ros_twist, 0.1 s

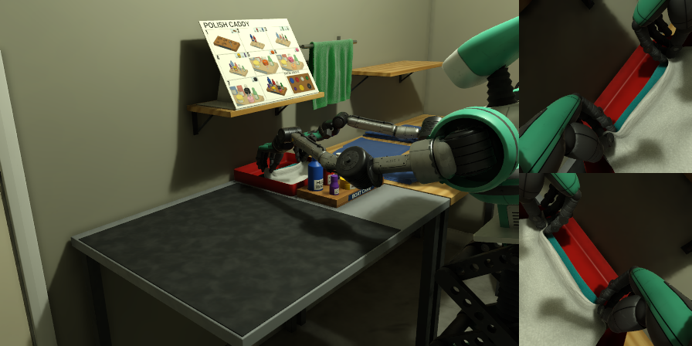R 815 -91 851, 28 0 -96, 89 38 26, 0, tips 16 46 122, 22 57 126, 4 53 124, -12 50 122, -28 51 109. L 815 90 853, 29 -1 -96, -89 38 -27, 0, tips 16 -44 122, 24 -55 126, 4 -55 124, -13 -50 122, -28 -52 110. Base. Camera -303 1296 1365, 66 -68 -30, -72 -69 -3

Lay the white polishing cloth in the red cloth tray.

right_twist: {linear: {x: 0.009, y: 0.001, z: -0.003}, angular: {x: 0.00, y: 0.00, z: 0.00}}
right_gripper: {position: 0.000}
right_thumb: {thumb_x: 0.000, thumb_y: 0.000, thumb_z: 0.000}
right_index: {index_x: 0.000, index_y: 0.000, index_z: 0.000}
right_middle: {middle_x: 0.000, middle_y: 0.000, middle_z: 0.000}
right_ring: {ring_x: 0.000, ring_y: 0.000, ring_z: 0.000}
right_little: {little_x: 0.000, little_y: 0.000, little_z: 0.000}
left_twist: {linear: {x: 0.000, y: 0.000, z: 0.000}, angular: {x: 0.00, y: 0.00, z: 0.00}}
left_gripper: {position: 0.000}
left_thumb: {thumb_x: 0.000, thumb_y: 0.000, thumb_z: 0.000}
left_index: {index_x: 0.000, index_y: 0.000, index_z: 0.000}
left_middle: {middle_x: 0.000, middle_y: 0.000, middle_z: 0.000}
left_ring: {ring_x: 0.000, ring_y: 0.000, ring_z: 0.000}
left_little: {little_x: 0.000, little_y: 0.000, little_z: 0.000}
cmd_vel: {linear: {x: 0.000, y: 0.000}, angular: {z: 0.00}}
